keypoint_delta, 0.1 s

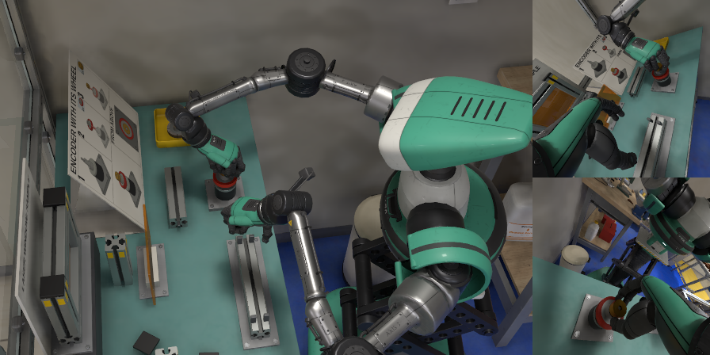R -49 1392 1122, 0 100 0, 99 0 -13, 27, tips 15 26 125, 24 69 126, 6 67 125, -10 40 66, -22 39 59. L 16 1300 877, 0 100 0, 86 0 -51, 68, tips 15 -5 125, 24 -88 126, 6 -88 126, -10 -40 66, -21 -39 60. Base. Camera 1502, 3 78 62, 100 -4 0

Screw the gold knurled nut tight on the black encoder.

R500500500529500502473500499t505541481i497476492m499477490r500500497l501500497 L500500500496500502504500498t500500500i500500500m500500500r500500500l500500500 B500500500
